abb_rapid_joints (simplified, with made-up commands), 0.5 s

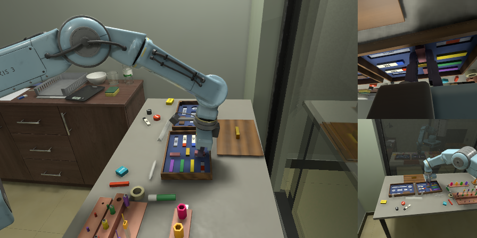R joints 16 70 -13 57 -2 74 -5, 669 -223 32, -11 11 -99, -72 -69 0, 14. Torso joints 506. Camera 241 -637 486, 56 66 -50, 74 -67 -6
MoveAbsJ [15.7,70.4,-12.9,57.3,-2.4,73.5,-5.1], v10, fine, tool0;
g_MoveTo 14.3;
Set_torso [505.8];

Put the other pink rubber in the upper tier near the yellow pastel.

MoveAbsJ [14.6,68.9,-13.4,61.7,0.0,65.3,-2.4], v40, fine, tool0;
g_MoveTo 9.5;
